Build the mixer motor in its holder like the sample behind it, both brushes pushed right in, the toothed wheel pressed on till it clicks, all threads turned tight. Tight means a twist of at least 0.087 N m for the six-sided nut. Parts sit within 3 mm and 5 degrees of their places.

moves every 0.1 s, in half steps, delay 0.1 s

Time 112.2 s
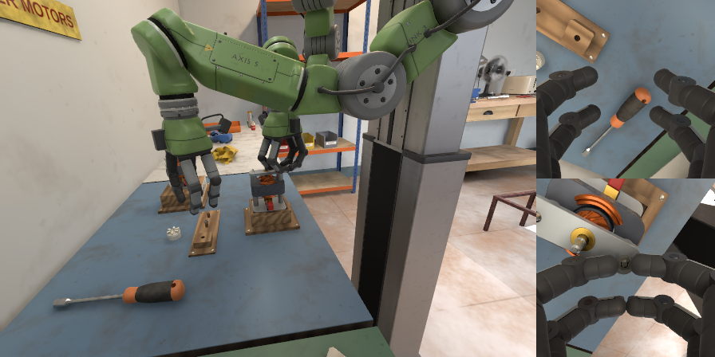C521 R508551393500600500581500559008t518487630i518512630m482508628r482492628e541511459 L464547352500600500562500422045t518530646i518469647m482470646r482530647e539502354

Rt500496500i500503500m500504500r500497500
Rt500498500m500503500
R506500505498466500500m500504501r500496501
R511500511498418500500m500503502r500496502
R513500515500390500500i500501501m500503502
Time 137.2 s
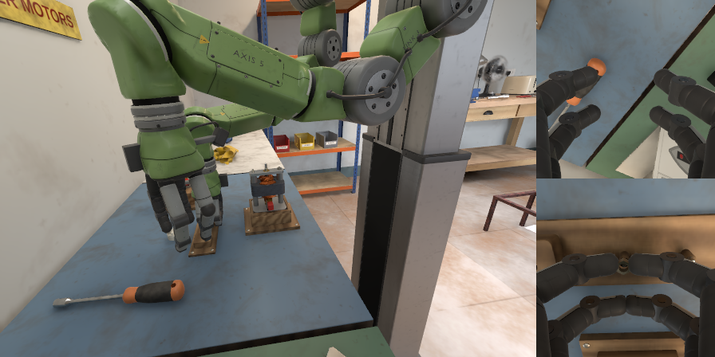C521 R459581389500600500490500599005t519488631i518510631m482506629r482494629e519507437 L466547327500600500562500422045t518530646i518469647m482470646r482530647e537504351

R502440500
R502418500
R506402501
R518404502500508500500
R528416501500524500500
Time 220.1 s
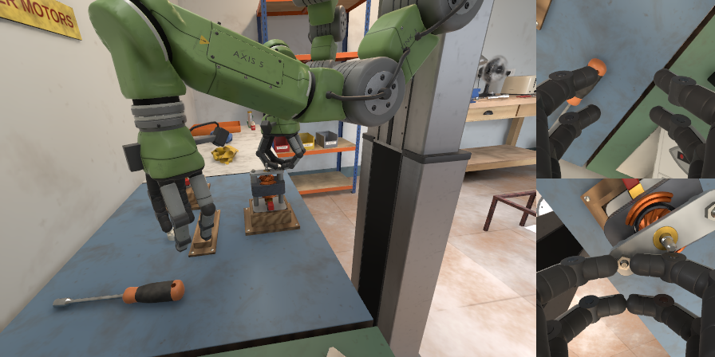C521 R507552400501600500409500541009t518486630i518511630m482508630r482492630e546497466 L466547328500600500562500422045t518530646i518469647m482470646r482530647e537505351

Ri500505500m500503500r500497500
Rt500499500
Rt500505500i500498500m500498500r500503500
R502498500t500507501m500496501r500505500
R500496500
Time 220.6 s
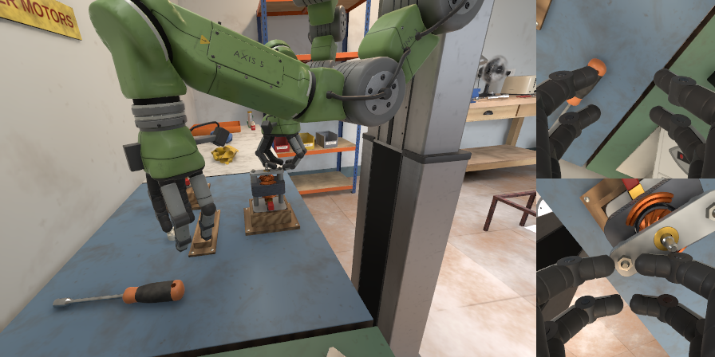C521 R507552400500600500409500541009t518488630i518513630m482509630r482492631e546497467 L466547328500600500562500422045t518530646i518469647m482470646r482530647e537505351

Rt500505500i500496500m500495500r500504500
Rt500499500i500496501
Rt500500499i500499500m500498499r500501499
R502500502500500498500t500504497i500495497m500494496r500506496
hold
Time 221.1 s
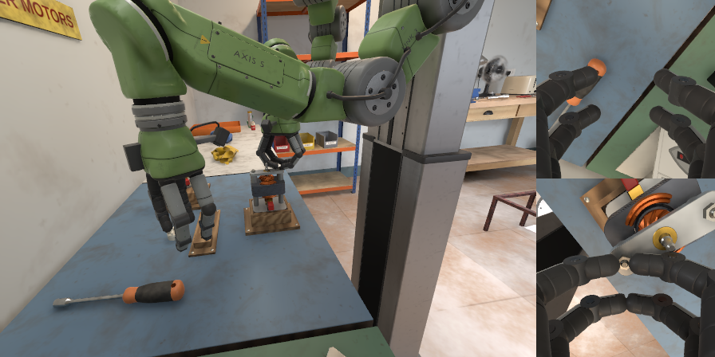C521 R507551400500600500409500541006t518489631i518511631m482507631r482494631e546497467 L466547328500600500562500422045t518530646i518469647m482470646r482530647e537505351

Ri500495497
Rt500505498i500494496m500493496r500507496
Ri500493496
R502502502t500505497i500492495m500492495r500508495
R500504502t500506497i500491495m500491495r500509495
R500506502i500490494m500490494
Rt501507497i500489494r500510494
Rt501507496i500488493m500489493r500511493
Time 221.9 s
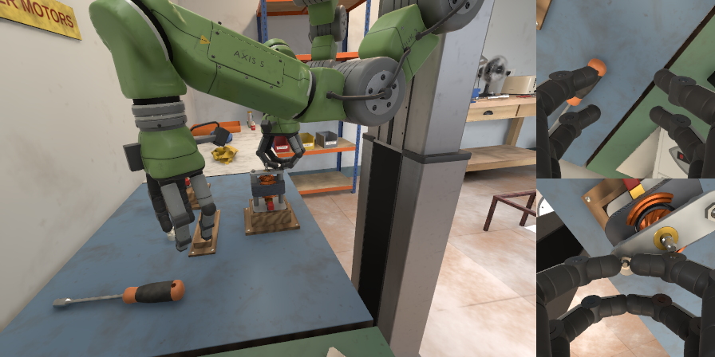C521 R507551400500600500409500541005t518490630i518511630m482506630r482495630e546497467 L466547328500600500562500422045t518530646i518469647m482470646r482530647e537504351

hold
R500506500t500508496i500487492m500488492r500512492
Rt499509496i500486492m500487492r500513492
Ri500485491m500486491
Rt500510495r500514491
Ri500484490m500485490r500515491
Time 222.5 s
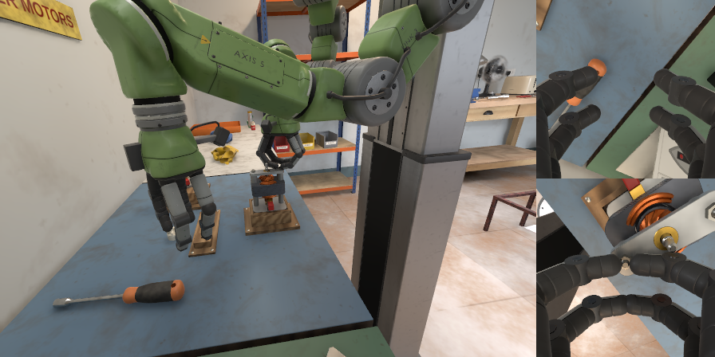C521 R507551400500600500409500541005t518490630i518511630m482506630r482495630e546497467 L466547328500600500562500422045t518530646i518469647m482470646r482530647e537505351

Ri500483489m500484489r500516490
Rt500511494i500482488m500483489r500516489
hold
Rt500512493i500481487m500482487r500517488
Ri500480486m500481487r500518487
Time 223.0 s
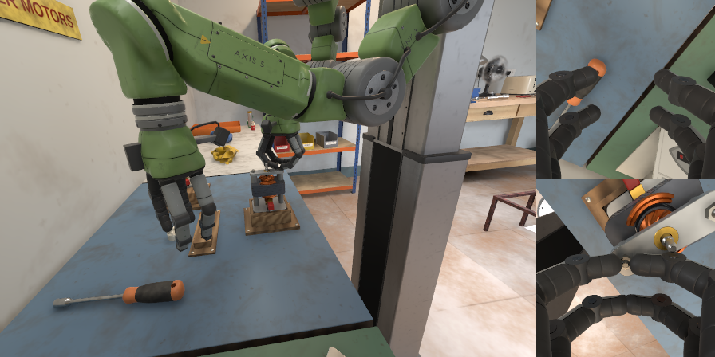C521 R507551400500600500409501541005t519490630i518511630m482506630r482495630e546497467 L466547328500600500562500422045t518530646i518469647m482470646r482530647e537505351

hold
Rt500513493i500479485m500480486r500519486
Rt500513492i500478484m500479485r500520485
hold
Rt499514492i501477483m500478484r500521484
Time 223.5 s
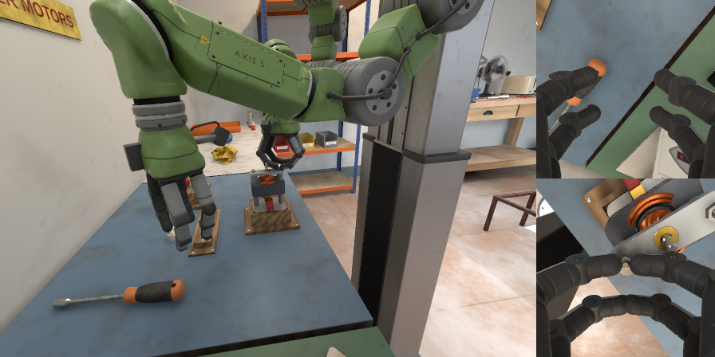C521 R507551400500600500409501541005t519490630i518511630m482505630r482495630e546497467 L466546328500600500562500422045t518530646i518469647m482470646r482530647e537505351

R502504502502506500500t499515491i501476482m500478483r500522483
R504506498502532500500
R508506497502558500500
R508506497500564500500
R508506497500558498500
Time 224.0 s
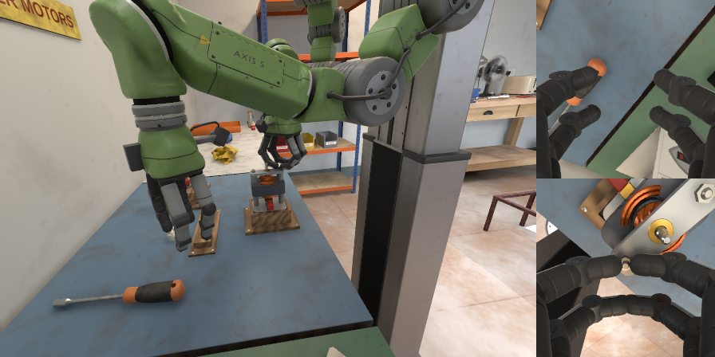C521 R508551399500600499427500569005t518490630i518511630m482505630r482495630e545499467 L466547328500600500562500422045t518530646i518469647m482470646r482530647e537505351

R506506499502548498500
R506506499502542498500
R506506499502540500500
R506506499502540500500
R504506498500540498500t501515491i501475481m500477482
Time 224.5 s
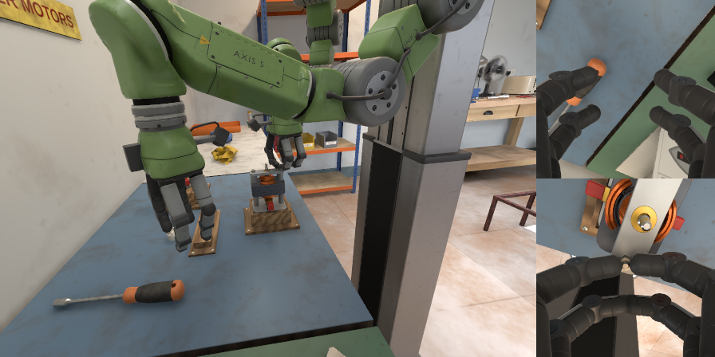C521 R509551398500600500460500592005t518490630i518511630m482505630r482495630e544501466 L466547328500600500562500422045t518530646i518469647m482470646r482530647e537505351

R504506498500540498500
R504506498502540500500
R504506496502540500500
R502506496500540498500
R502506498500540498500
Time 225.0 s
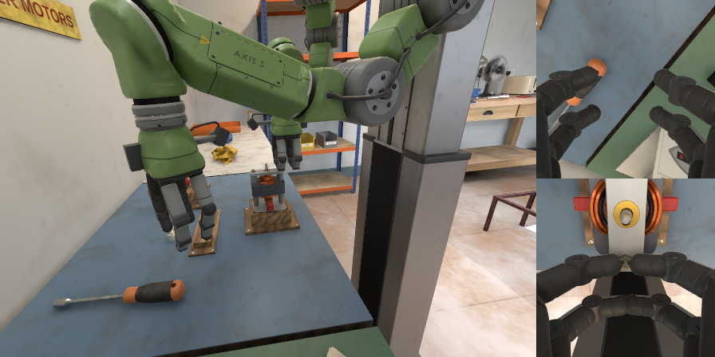C521 R510551397500600499494501600005t519490630i518511630m482505630r482495630e543503465 L466547328500600500562500422045t518530646i518469647m482470646r482530647e537505351

R502506498500540498500
R502506498500540498500
R500506498502540498500
R500506498502538498500
R502506498500528498500
